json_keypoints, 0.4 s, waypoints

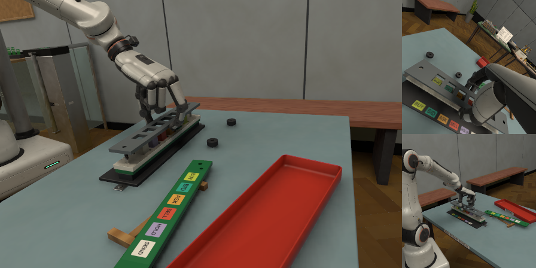R 517 276 936, 0 0 -100, 98 19 0, 57, tips 21 25 177, 34 103 178, 9 103 178, -14 61 79, -31 60 72. Base. Camera 1041 -253 1182, -56 74 -37, 82 57 -9
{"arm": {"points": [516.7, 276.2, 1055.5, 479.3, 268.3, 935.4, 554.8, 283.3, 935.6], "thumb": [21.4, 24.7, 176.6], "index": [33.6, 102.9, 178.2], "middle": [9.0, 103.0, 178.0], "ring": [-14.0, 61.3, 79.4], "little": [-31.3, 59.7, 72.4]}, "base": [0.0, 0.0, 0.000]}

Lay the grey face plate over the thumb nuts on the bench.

{"arm": {"points": [526.7, 293.8, 1071.3, 496.1, 287.2, 951.2, 557.9, 299.5, 951.3], "thumb": [22.4, 35.7, 175.0], "index": [33.6, 97.6, 177.4], "middle": [8.9, 98.1, 176.8], "ring": [-14.2, 61.0, 79.5], "little": [-30.5, 59.2, 72.6]}, "base": [-0.5, 0.1, 0.000]}
